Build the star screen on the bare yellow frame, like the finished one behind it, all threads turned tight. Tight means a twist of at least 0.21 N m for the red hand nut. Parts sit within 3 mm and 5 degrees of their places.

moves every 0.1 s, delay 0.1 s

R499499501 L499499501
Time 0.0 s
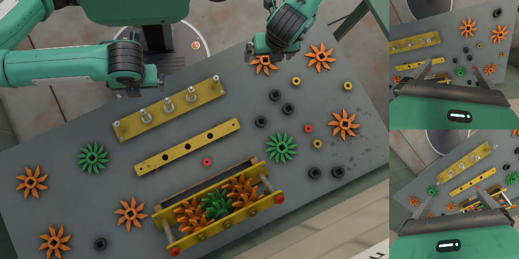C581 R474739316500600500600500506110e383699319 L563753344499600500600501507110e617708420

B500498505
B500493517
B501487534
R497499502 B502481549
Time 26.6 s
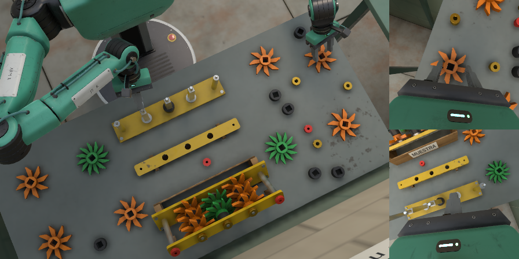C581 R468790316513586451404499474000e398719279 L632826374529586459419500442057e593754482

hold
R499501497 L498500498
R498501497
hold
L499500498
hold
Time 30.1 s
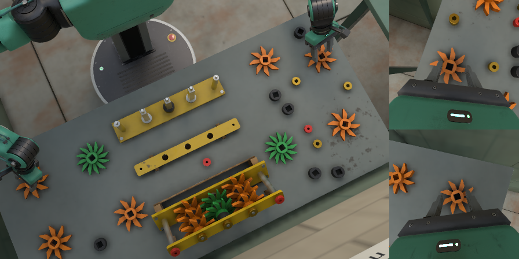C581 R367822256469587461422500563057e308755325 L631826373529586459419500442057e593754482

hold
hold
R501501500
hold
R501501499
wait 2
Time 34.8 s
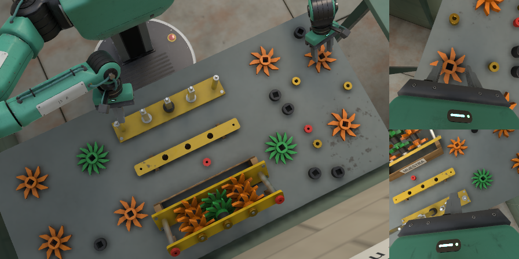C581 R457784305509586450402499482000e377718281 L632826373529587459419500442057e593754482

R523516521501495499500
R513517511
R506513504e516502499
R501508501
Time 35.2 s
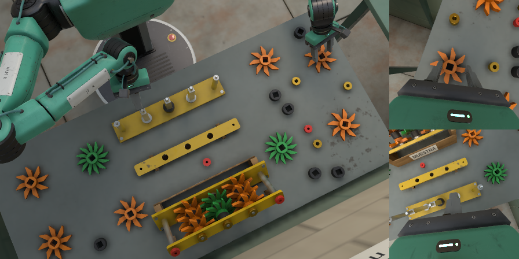C581 R468789315513586451403500474000e397718279 L632826373529587459419500442057e593754482

hold
hold
hold
R500501498
hold
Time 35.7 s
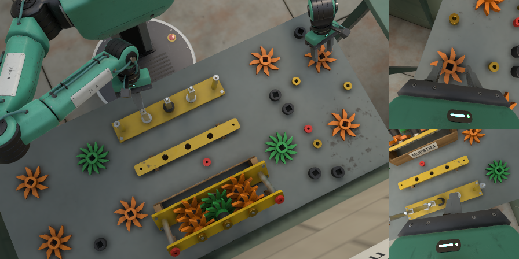C581 R468790316513586452403500474000e397718279 L632826373529586459419500442057e593754482

R499501498
hold
R499501498
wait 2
R494491492500501500540
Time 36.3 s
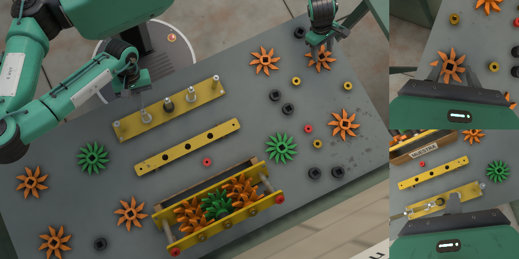C581 R468790316513586452403500474000e397718279 L632826373529586459419500442057e593754482

R486483485500502500540
R473487473500505500540
R463498463500508500534
R458505458500511500500
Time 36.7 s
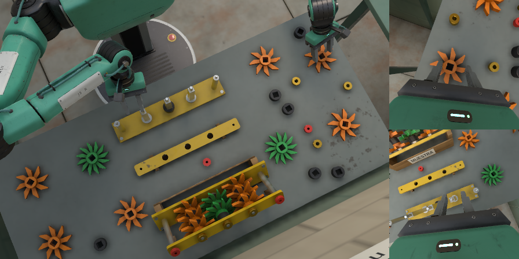C581 R463785310511586451403500478042e385718280 L632826373529586459419500442057e593754482

R457509460500512500500
R457513461500513500500e445517515
R456515462500514500500
R455517464500515500500
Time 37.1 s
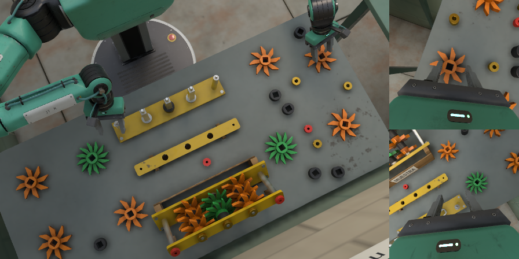C581 R442790291502587450400500497057e353728286 L632826373529586459419500442057e593754482

R453518466500515501500
R452519468500516500500
R452519470500516500500
R451519472500516500500e465519526
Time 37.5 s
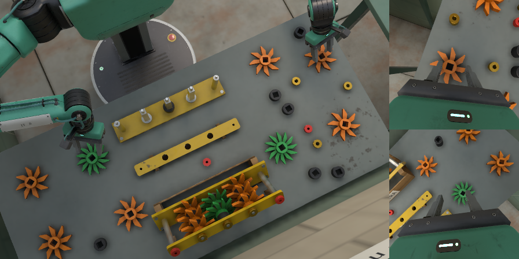C581 R423797277491587451402500520057e335738296 L632826373529586459419500442057e593754482

R450519475500516500500e467516528
R449519477499516500500
R448518479499515501500
R448518480500514501500
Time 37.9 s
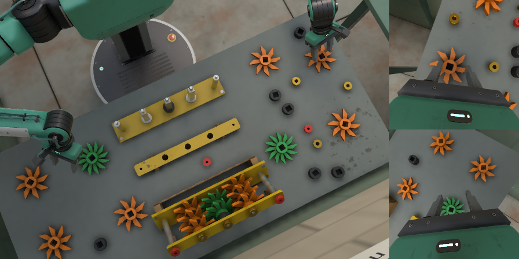C581 R404804268481587454408501540057e324744305 L631826373529587459419500442057e593754482

R447519482500513500500
R447520483500512500500
R448520485500510500500
R460522488500507500500
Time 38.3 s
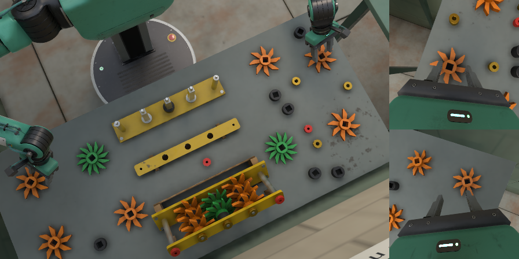C581 R379813260471587460419500558057e311753321 L631826373529586459419500442057e593754482

R473523492500505500500
R485520494
R492515497
R497508499
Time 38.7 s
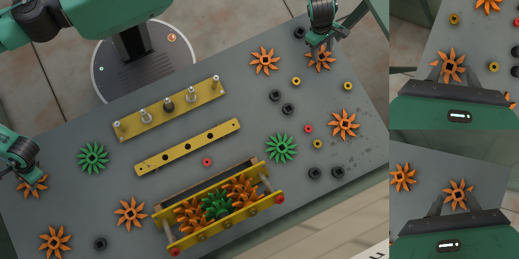C581 R368821256469587462422500563057e308755325 L631826373529586459419500442057e593754482

R500503499
hold
hold
hold
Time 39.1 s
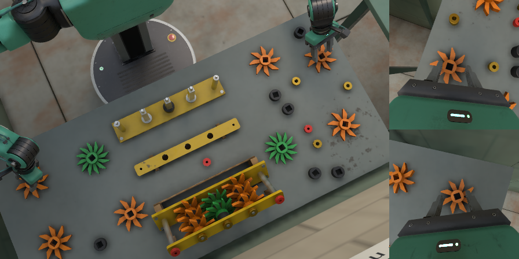C581 R368822257469587461422500563057e308755325 L631826373529586459419500442057e593754482

hold
R500501500
R501501500
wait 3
R494506504
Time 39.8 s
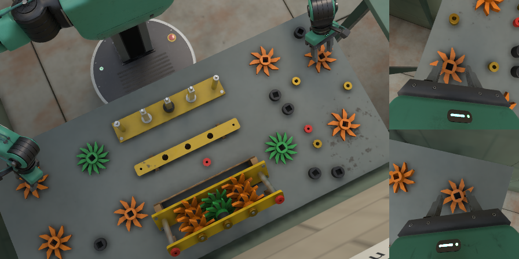C581 R368822257469587461422500563057e309755325 L631826373529586459419500442057e593754482

R489511507
R491513505
R497512501
R500512499
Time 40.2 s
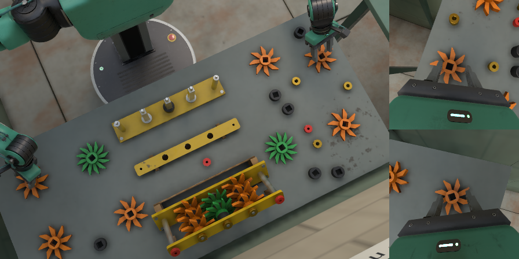C581 R365827259469587461422500563057e307755328 L631826374529586459419500442057e593754482

R501510498
R500507499
R500504499
R500503499
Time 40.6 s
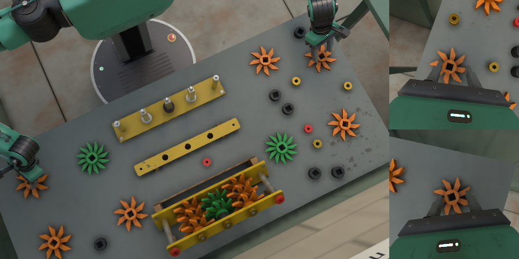C581 R365830259469587461422500563057e307755327 L631826373529586459419500442057e593754482

hold
hold
R500501500500501501460
R500501500500501501460
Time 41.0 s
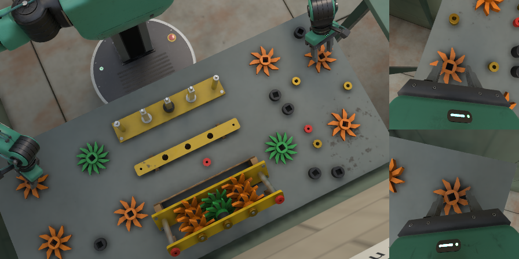C581 R365830259469587461422500563057e308755327 L631826373529586459419500442057e593754482

R500501499500500500460
R500501499500500499466
R500501499500500500500
hold
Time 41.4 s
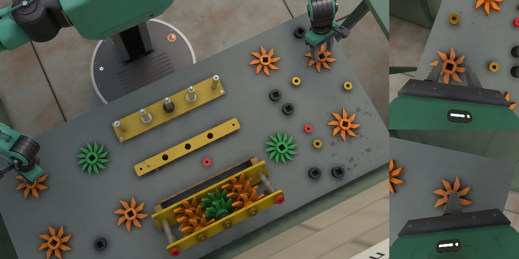C581 R365830259468587461423500563000e308755327 L631826373529586459419500442057e593754482

R501499499
R503489500
R509477501500499500500
R522469504500496500500
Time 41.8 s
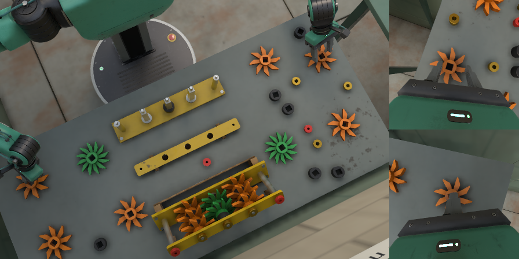C581 R367825259468586461422500563000e308755327 L631826373529586459419500442057e593754482

R536468507500494500500
R545471510500492500500
R548474511500491500500e517486472 Le500500501
R549474512501489500500e520483471
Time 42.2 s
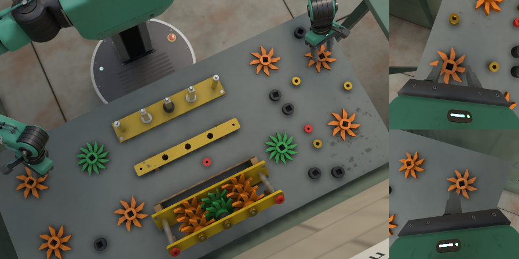C581 R381813263472586458417500555000e311753321 L631826373529587459419500442057e593754482

R548475513501489500500e522482470
R548475515500488500500e524482471
R548475516500487500500e527479471
R547475517500486500500e528479473
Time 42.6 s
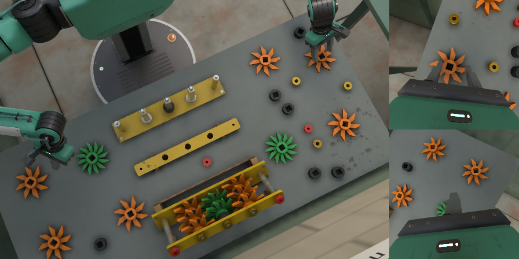C581 R404801271481586453408500538000e324743305 L631826373529586459419500442057e593755482

R547475519501485500500e529476475
R546475521501485500500
R545476523500486500500
R545479525500486499500
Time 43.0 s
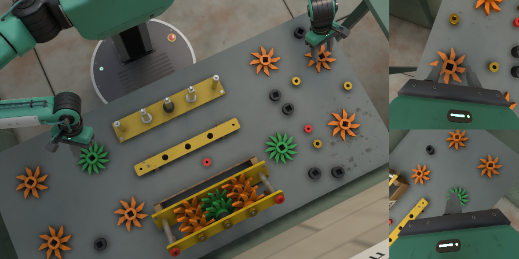C581 R424789280491586450402499518000e338733295 L632826373529586459419500442057e593755482

R545482527501485499500
R545489529501485500500e544475481
R545495532500485500500e551476481
R545499534500486500500e555479482
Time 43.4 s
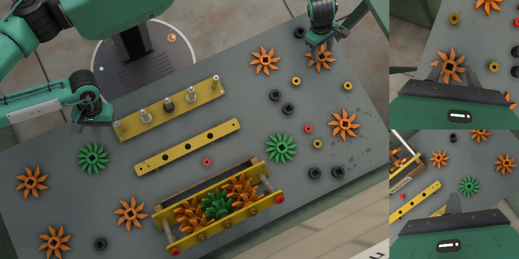C581 R443784293502586450400500496000e357723286 L632826373529586459419500442057e593755482

R544501536501487500500e560482485
R543502536501488500500e562484488
R541503536501490499500e562487492
R532510529501493499500
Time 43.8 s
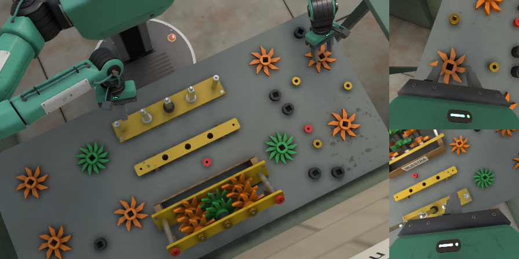C581 R459784307509587451402499480000e377717282 L632826373529587459419500442057e593755482

R523516521500495500500
R512517511
R505514504
R501508500
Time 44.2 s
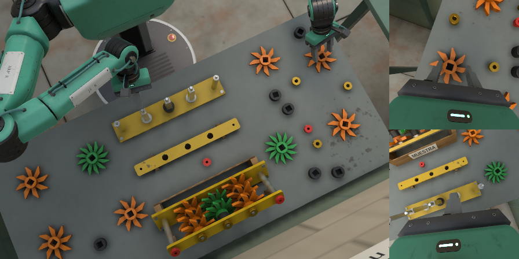C581 R468789316512586451403499474000e396716280 L632826373529587459419500442057e593755482

hold
hold
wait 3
R499500497
hold
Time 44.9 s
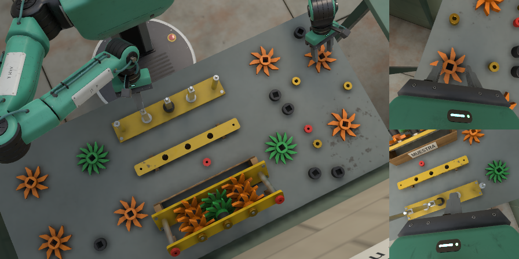C581 R468791316512586451403499474000e398718280 L632826373529586459419500442057e593755482

hold
R499501499
hold
R498499498500500500540
R494491492500501499540
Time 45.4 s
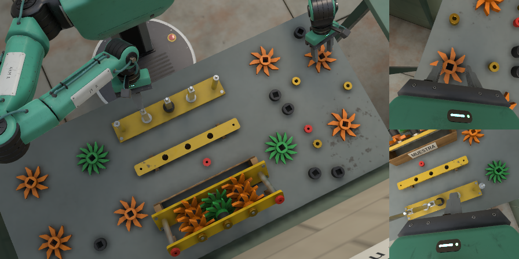C581 R468790316512586451403499474004e397717280 L632826373529587459419500442057e593755482

R487484485501502499540
R474488474501505500532
R463498463500508500500
R458505459500510500500e438514509
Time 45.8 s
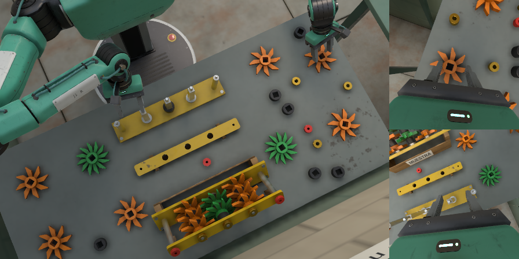C581 R460785308510587451402500479058e385717281 L632826373529586459419500442057e593755482

R456509459500512500500e439517512
R456512461500513500500e445520515
R456516462500514500500e450521517
R455517464499515501500e454522517
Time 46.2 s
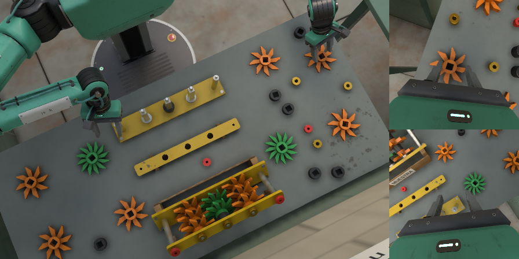C581 R440790289501587451400501500058e353727287 L632826374529586459419500442057e593755482

R454518466499516501500e457522519
R453519468500516500500 Le501497501
R452518470500516500500
R451518472500516500500
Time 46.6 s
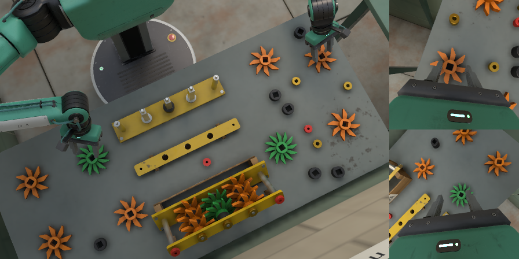C581 R420798276489587452403500523058e335737296 L632826373529587459419500442057e593754482

R450519474500516500500
R449519476500516500500
R448519479500515500500
R448519481499514501500
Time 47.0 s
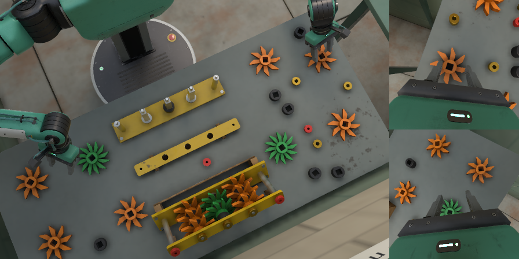C581 R398806266478587456410500545058e320746308 L631826373529586459419500442057e593754482

R447519482499513501500
R447519483500512500500
R449520485500510500500
R460522488500507500500
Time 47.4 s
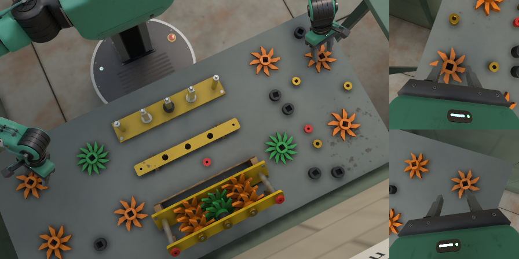C581 R376814259471587460420500560058e311753322 L631826373529586459419500442057e593754482

R472523491500505500500
R484520494
R493515497
R498508499
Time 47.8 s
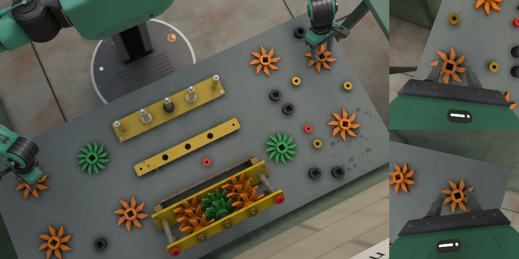C581 R368821257469587462422500563058e308755325 L631826373529586459419500442057e593754482

hold
hold
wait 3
R502501499
hold
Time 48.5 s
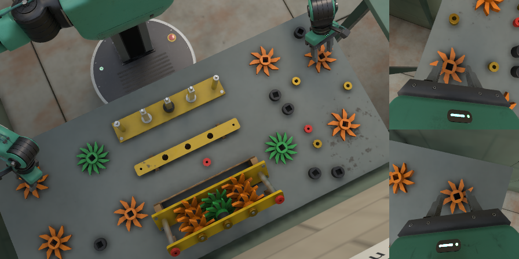C581 R367822257469587461422500563058e308755325 L631826373529586459419500442057e593754482

hold
hold
R494506504
R490511507
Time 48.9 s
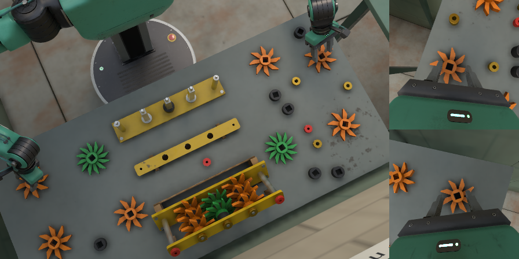C581 R368822257469587461422500563058e308755326 L631826373529586459419500442057e593754482

R492513505
R497512501
R500512499
R500510499
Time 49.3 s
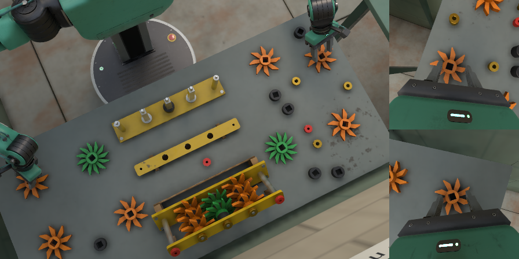C581 R365827259469587461422500563058e307755327 L631826373529586459419500442057e593754482

R500507499
R500505499
hold
hold
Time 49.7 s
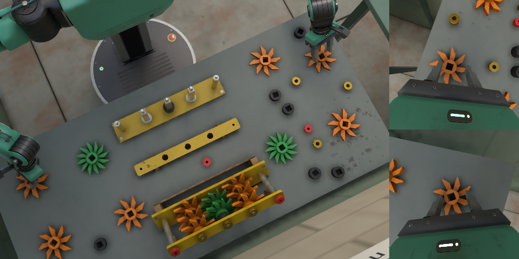C581 R365830259469587461422500563058e308755327 L631826373529586459419500442057e593754482

R500501499500500500460
R500501499500500500460
R500501499500500500460
R500501499500500500472
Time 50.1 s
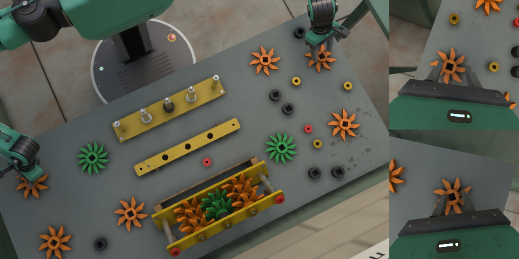C581 R365830259469587461422500563018e308755327 L631826373529586459419500442057e593754482

hold
hold
R501499499
R504489500
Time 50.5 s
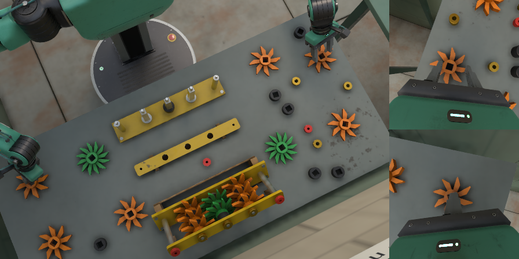C581 R365830259469587461422500563000e308755327 L631826373529586459419500442057e593754482

R509477501500499500500
R522469504500497500500
R535467508500495500500
R544471510500492501500
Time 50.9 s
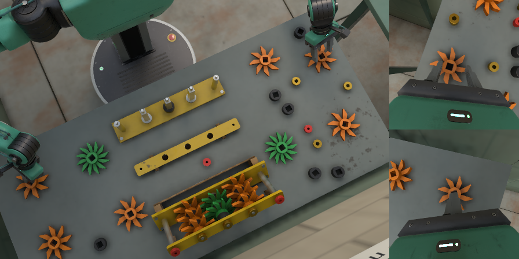C581 R372819261470587460421501561000e309754324 L631826373529586459419500442057e593754482

R548474511501491501500e518487471
R550475512501489500500e521482470
R549475513500488500500
R548475515500488500500
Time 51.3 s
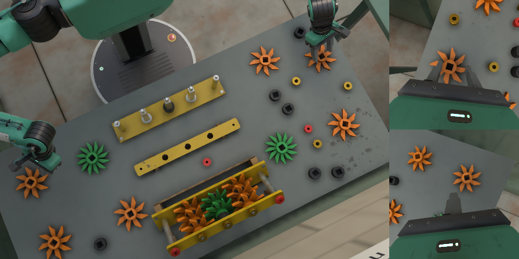C581 R392808266476587456413500549000e318748311 L631826373529587459419500442057e593754482

R548475516501487500500
R547475517501486500500
R546475519500486500500
R546475521500486499500e533476476
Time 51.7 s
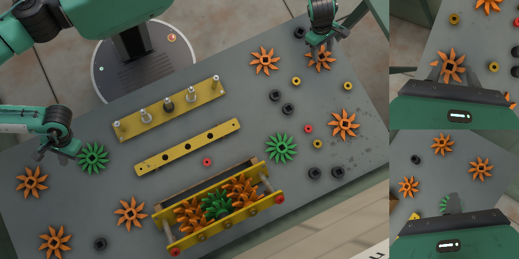C581 R412796274484587452405499531000e330739299 L632826373529586459419500442057e593754482

R545476522500485499500e533474479
R545478525500485500500e536472479
R544482527501485500500
R545489530501485500500
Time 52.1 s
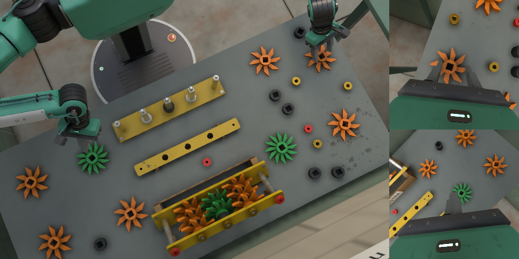C581 R429787283494586450401500512000e342731292 L631826373529586459419500442057e593754482

R546495532500485500500
R545500534500486500500
R544501535501487500500e559481485
R542502536501489499500e560482489
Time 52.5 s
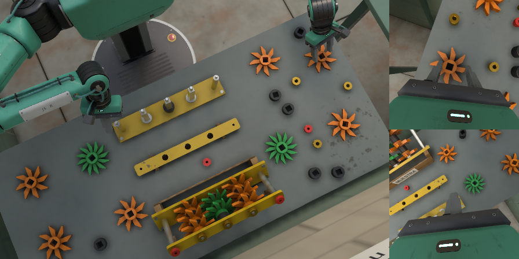C581 R450784299505586450401499488000e370720282 L632826373529587459419500442057e593754482

R540503536501490499500e562485493
R532510530501493500500
R523516521500495500500
R513517511
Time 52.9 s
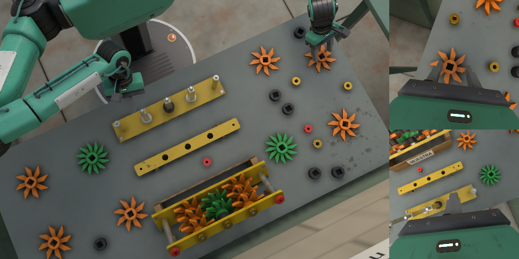C581 R466786314511587451403499476000e394717280 L632826374529587459419500442057e593754482

R505513504
R501508500
hold
hold
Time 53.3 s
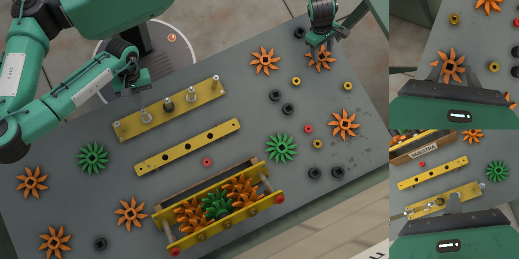C581 R468790316512586451403500475000e398719279 L632826373529586459419500442057e593754482

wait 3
R499500498
R498500498
hold
hold
